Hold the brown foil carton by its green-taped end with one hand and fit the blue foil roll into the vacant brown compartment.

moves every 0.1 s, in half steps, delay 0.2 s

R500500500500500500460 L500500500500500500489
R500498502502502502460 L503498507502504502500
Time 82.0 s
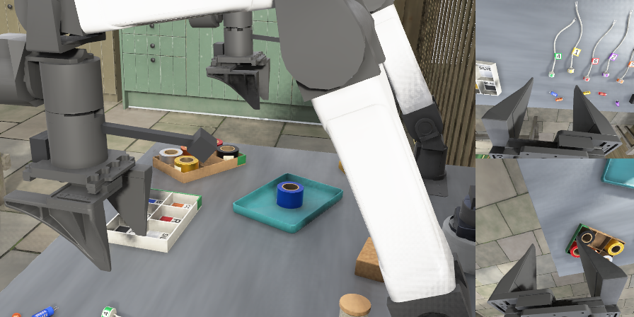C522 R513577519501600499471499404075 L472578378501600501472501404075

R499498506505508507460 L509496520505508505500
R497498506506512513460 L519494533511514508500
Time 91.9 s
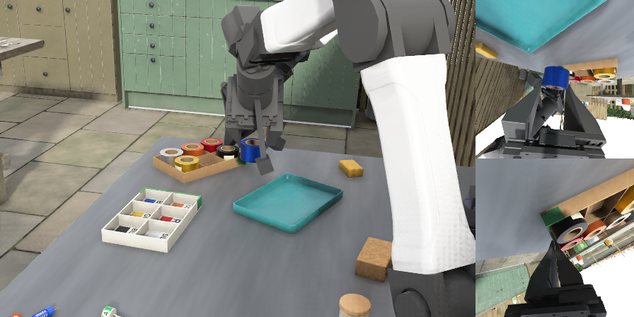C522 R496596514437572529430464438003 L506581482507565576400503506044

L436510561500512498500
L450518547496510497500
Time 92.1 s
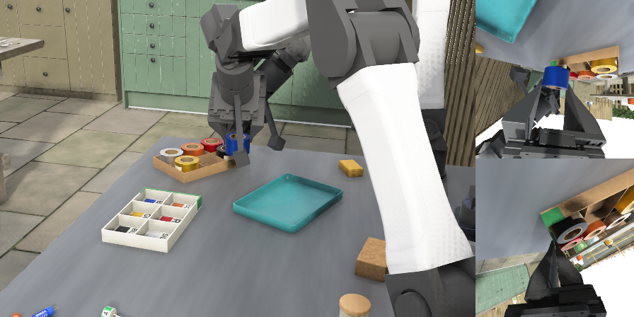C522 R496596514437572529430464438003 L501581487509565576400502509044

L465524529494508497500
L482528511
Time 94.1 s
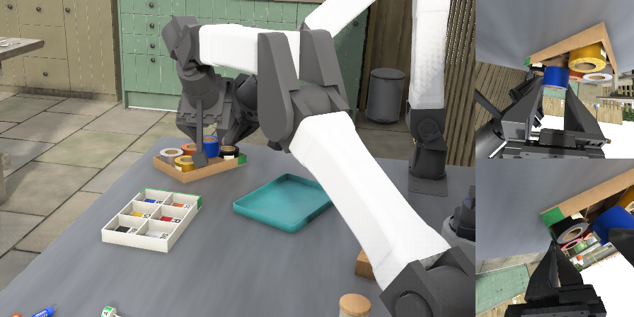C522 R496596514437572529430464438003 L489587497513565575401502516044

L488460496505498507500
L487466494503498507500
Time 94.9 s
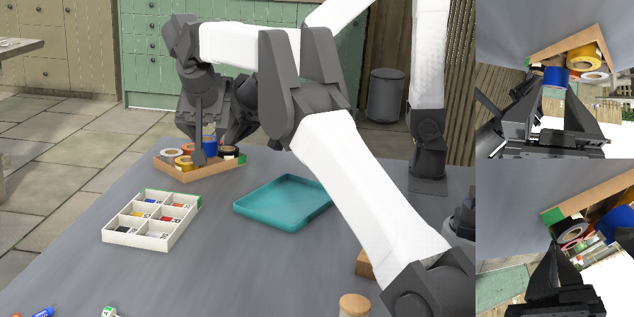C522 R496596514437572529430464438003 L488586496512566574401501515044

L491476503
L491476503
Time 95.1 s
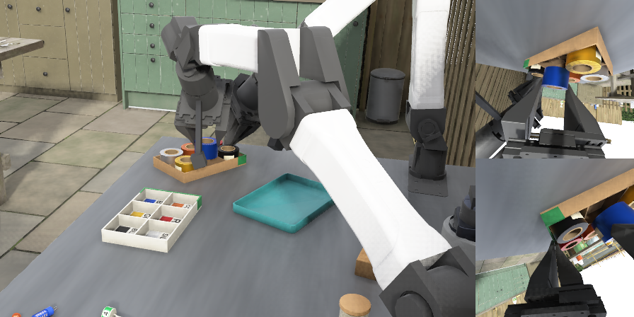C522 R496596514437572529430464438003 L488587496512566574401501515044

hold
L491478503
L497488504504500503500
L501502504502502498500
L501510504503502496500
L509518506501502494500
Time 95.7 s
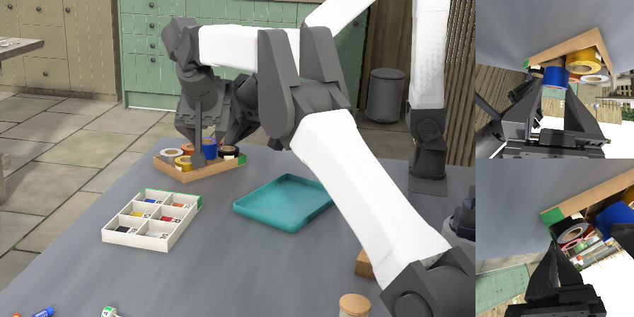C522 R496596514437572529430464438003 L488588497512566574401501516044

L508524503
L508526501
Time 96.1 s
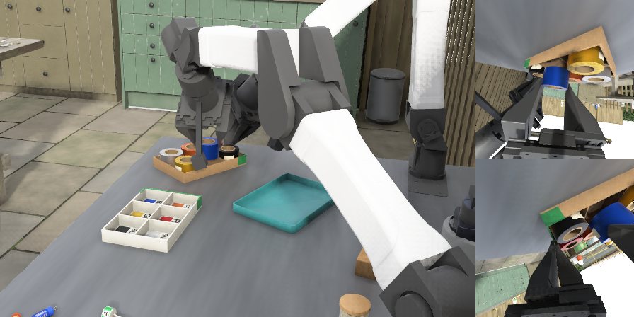C522 R496596514437572529430464438003 L489590497514565574401503516044

L501476506
L503478505
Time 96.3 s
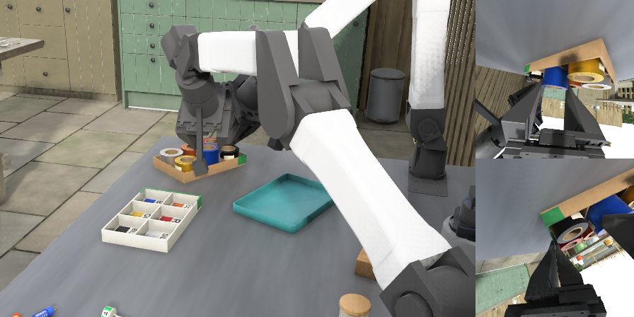C522 R496596514437572529430464438003 L490591497514566574401504516044

hold
hold
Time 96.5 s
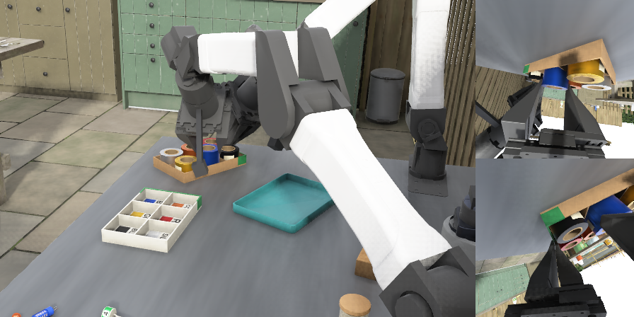C522 R496596514437572529430464438003 L489591497514566574401504516044

L501468508
hold
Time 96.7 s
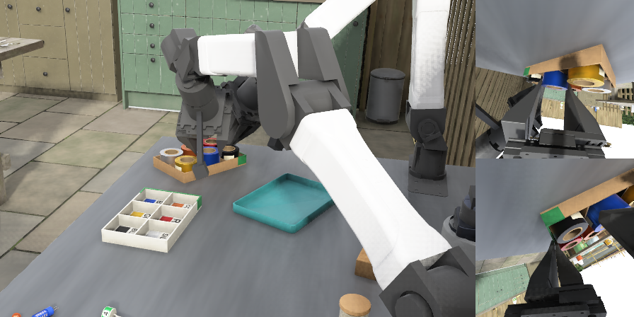C522 R496596514437572529430464438003 L490592497515566573401504516044

hold
L503472509507500505500
L504480511507500507500
L503484509507500509500
L499486508507502509500
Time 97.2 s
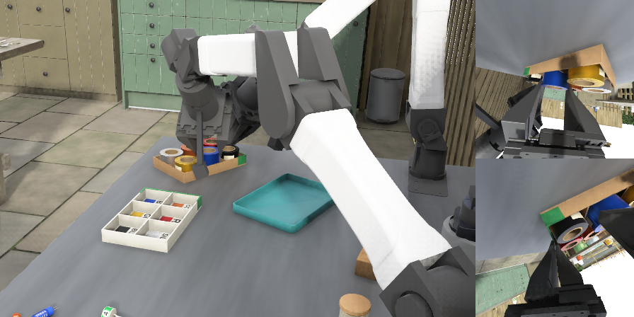C522 R496596514437572529430464438003 L490592497514566574401504516044

L499482508
L499480506
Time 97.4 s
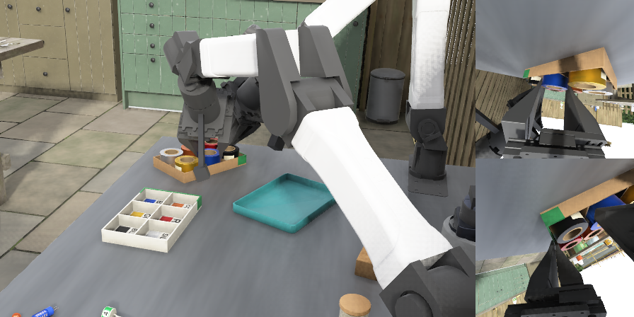C522 R496596514437572529430464438003 L490594497513566574401502516044

hold
L501482506
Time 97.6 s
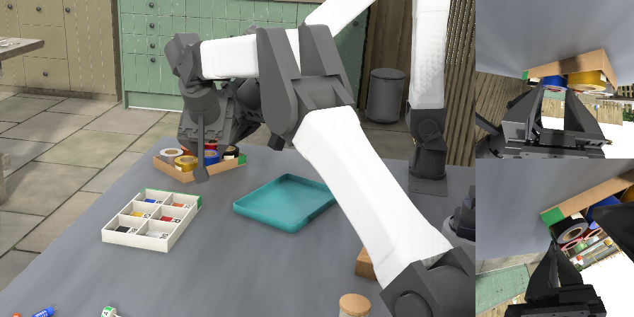C522 R496596514437572529430464438003 L490594497513566574401501516044

hold
hold
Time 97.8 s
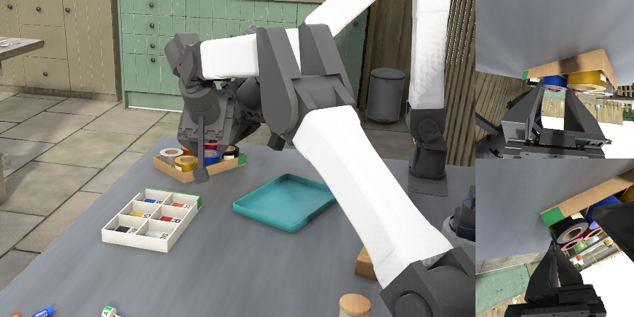C522 R496596514437572529430464438003 L490594497513566574401501516044

L499480504505500505510
L499480504505500505505
L501482506
hold
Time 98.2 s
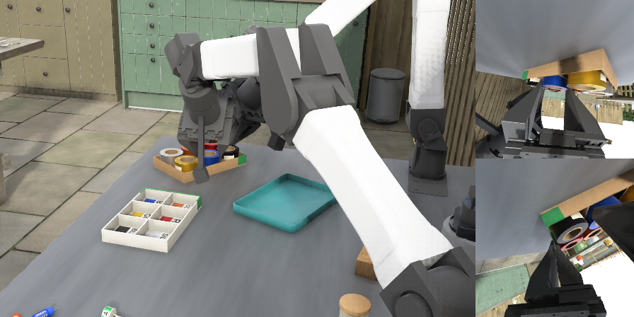C522 R496596514437572529430464438003 L490594497513566574401501516051

L499474506
L499464504
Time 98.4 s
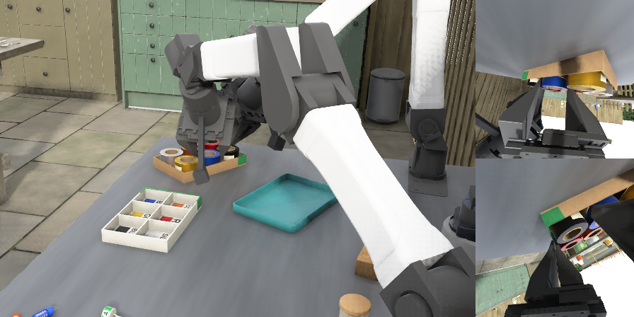C522 R496596514437572529430464438003 L490594497513566574401501516049

L500464502502500502500
L502470500498500502500
R496492497495502505506 L498456498500500502500
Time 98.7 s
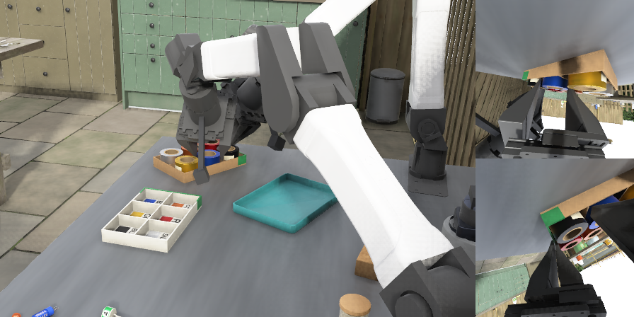C522 R496596514437572529430464438003 L490594497513565575401500516049

L493440483504500501500
R496490499497500504500 L494434459502502498500
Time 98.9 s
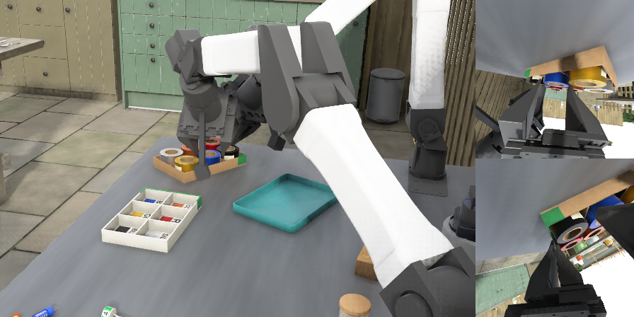C522 R496595514437572529430464438005 L490590496513566574401501516049

R496484501499498504500 L490430434504502501500
R496476501 L482432420506500503526
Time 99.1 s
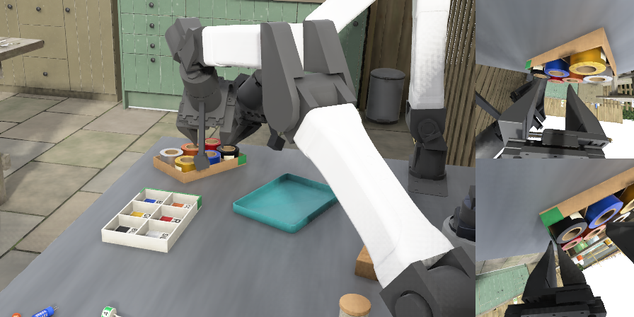C522 R496595514437572529430463439008 L489586495513565575401501516049

R499470504500498502500 L481438416
R503458509 L485450427
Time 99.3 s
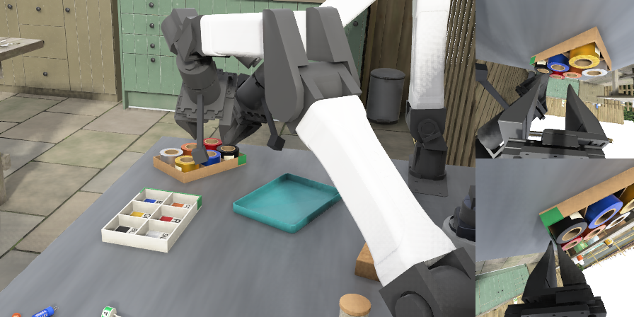C522 R496595514437572528430463438008 L489581488514565574401501517049

R508444511 L497468445502502500500
R518434515 L504480464
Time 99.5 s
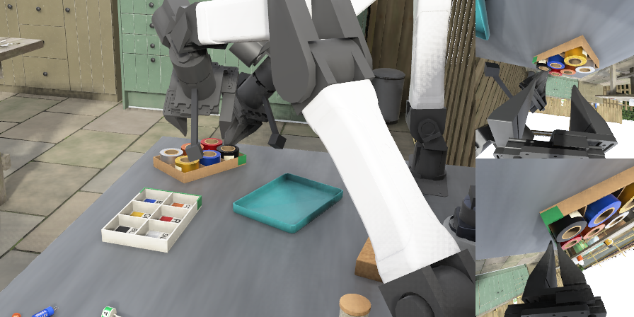C522 R497594514438573528430464438008 L486577480513565575401501516075

R529426519 L501486480
R537428522499498504540
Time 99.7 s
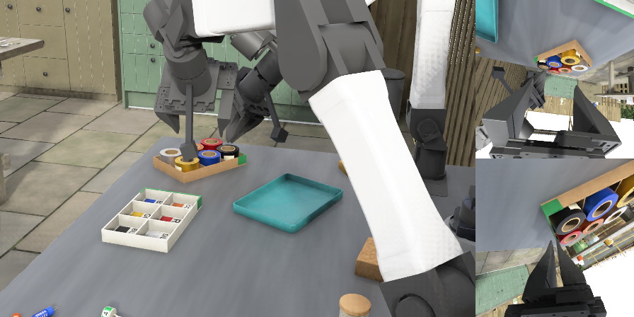C522 R498590515437573528430464438008 L486575476513565575401501516075

R541430523499498504540 L501486496
R538440518501498504540
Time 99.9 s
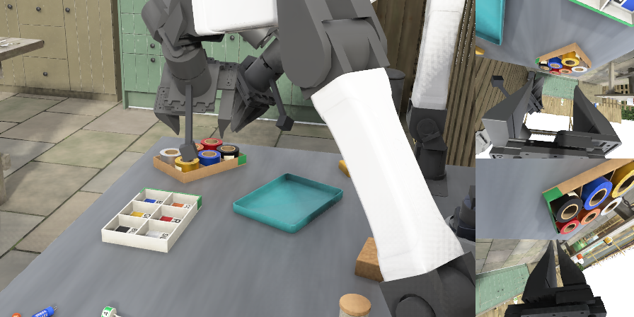C522 R500585516437572528430463438008 L486575474513566574401502516075

R527452510502498502526
R515466504
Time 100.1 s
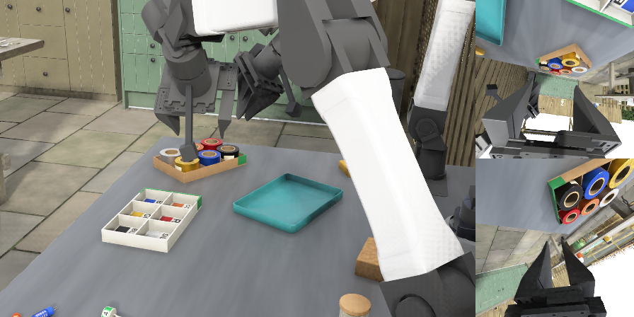C522 R505580519437572528431463438034 L486576474513566574401502516075

R506476503
hold
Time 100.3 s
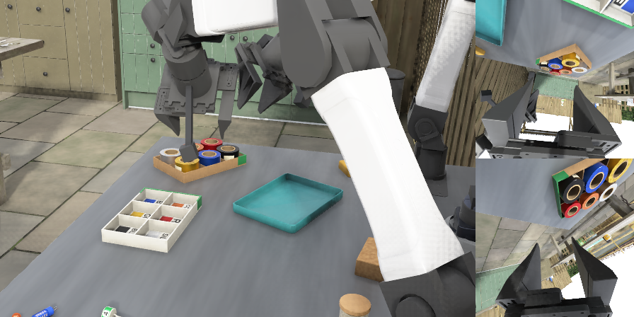C522 R508576520437572528431463438060 L486576474513566574401502516075

hold
hold
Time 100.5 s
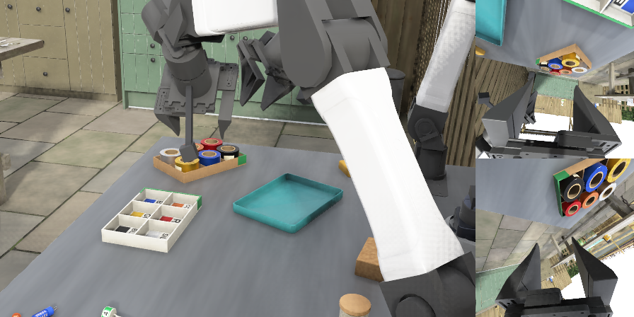C522 R509575520437572528431464438060 L486576474513566574401502516075

hold
hold
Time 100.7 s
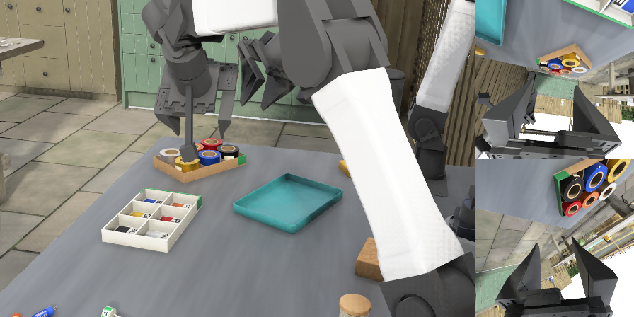C522 R509575520437572528430464438060 L486576474513566574401502516075

hold
hold
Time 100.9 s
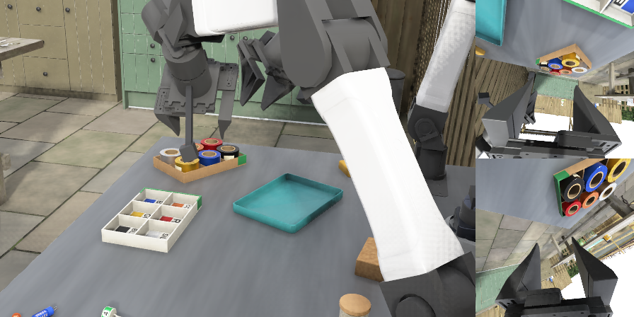C522 R509575520437572528430464438060 L486576474513566574401502516075

hold
hold
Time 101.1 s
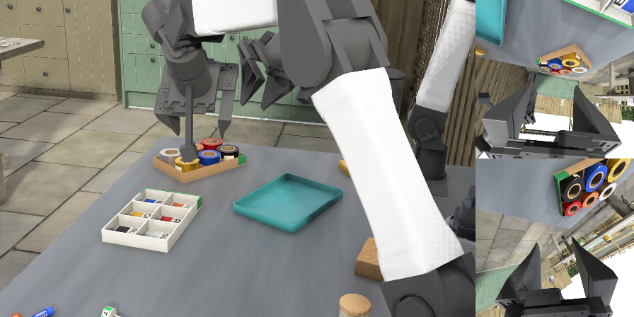C522 R508575520437572528430464438060 L486576474513566574401502516075

hold
hold
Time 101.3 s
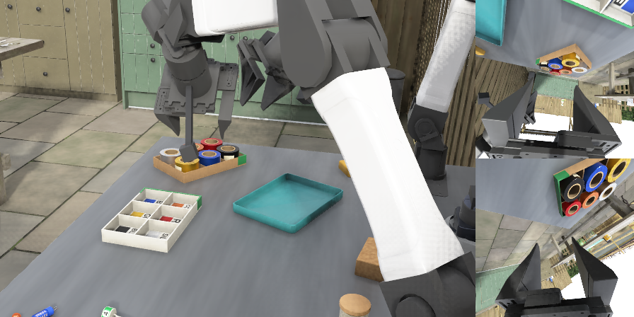C522 R508575520437572528430464438060 L486576474513566574401502516075

done
